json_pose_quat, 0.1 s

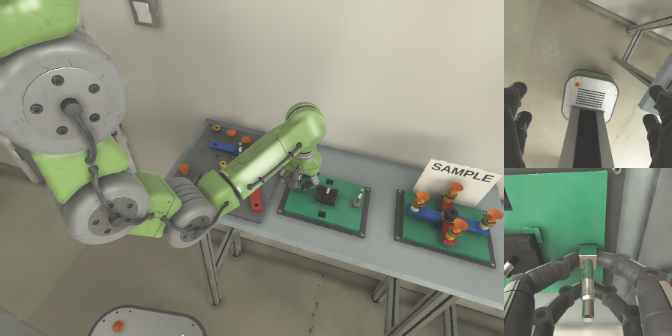R 432 -477 39, 23 -6 -97, 19 98 -1, 12, tips 18 -13 145, 18 14 146, -18 4 145, -18 -5 145. L 416 94 168, 0 0 -100, 17 -98 0, 126, tips 18 74 147, 18 -74 147, -18 -74 147, -18 74 147. Base. Camera -157 -431 721, 67 10 -74, 15 -99 0
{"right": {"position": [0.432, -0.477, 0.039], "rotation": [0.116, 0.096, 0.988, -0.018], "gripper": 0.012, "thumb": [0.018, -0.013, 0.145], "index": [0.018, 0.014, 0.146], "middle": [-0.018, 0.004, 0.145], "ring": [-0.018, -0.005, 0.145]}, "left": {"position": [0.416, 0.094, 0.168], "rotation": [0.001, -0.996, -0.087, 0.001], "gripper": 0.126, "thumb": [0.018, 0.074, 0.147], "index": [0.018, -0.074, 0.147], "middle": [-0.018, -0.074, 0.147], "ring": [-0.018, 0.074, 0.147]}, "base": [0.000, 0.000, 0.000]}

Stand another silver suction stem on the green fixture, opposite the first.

{"right": {"position": [0.431, -0.477, 0.037], "gripper": 0.000, "thumb": [0.018, 0.007, 0.135], "index": [0.018, -0.015, 0.131], "middle": [-0.018, -0.024, 0.127], "ring": [-0.018, 0.023, 0.127]}, "left": {"position": [0.415, 0.094, 0.168]}}
